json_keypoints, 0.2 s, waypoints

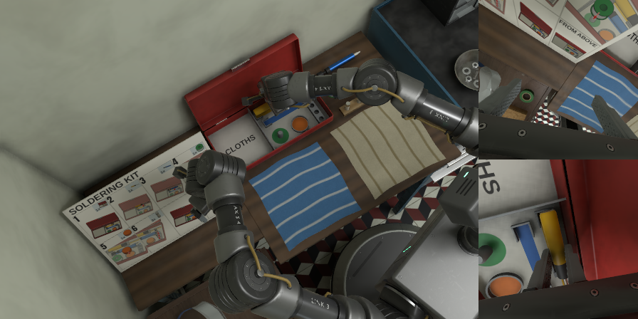R 710 -78 44, 24 -8 -97, 92 -30 26, 21. L 568 281 224, 0 0 -100, 0 -100 0, 110. Base. Camera 205 370 1428, 31 -16 -94, -74 -66 -13
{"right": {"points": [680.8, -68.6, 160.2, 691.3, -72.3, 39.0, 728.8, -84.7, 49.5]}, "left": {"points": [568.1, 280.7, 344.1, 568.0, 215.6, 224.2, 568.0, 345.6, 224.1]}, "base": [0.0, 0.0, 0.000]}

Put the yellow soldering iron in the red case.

{"right": {"points": [680.4, -69.8, 151.6, 694.5, -74.4, 31.4, 724.7, -84.8, 39.9]}, "left": {"points": [567.5, 280.9, 344.9, 567.5, 215.9, 224.9, 567.5, 345.9, 224.8]}}
